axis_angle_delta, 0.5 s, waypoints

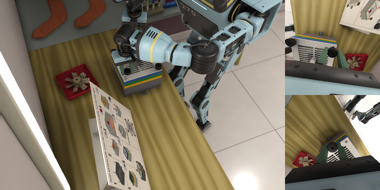R 353 -163 177, 1 -1 -100, -70 72 -1, 30. L 531 -1 184, 0 -1 -100, 93 -38 0, 30. Base. Camera 1068 720 1240, -39 -44 -81, -76 65 0

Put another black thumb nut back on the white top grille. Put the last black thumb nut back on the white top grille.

right position: -2.8 4.8 1.7; rotation: 0.01 0.02 1.00 23.3; gripper: 0.0
left position: 0.2 -1.1 1.0; rotation: 0.00 0.01 1.00 13.5; gripper: 0.0
base: 0.0 0.0 0.0
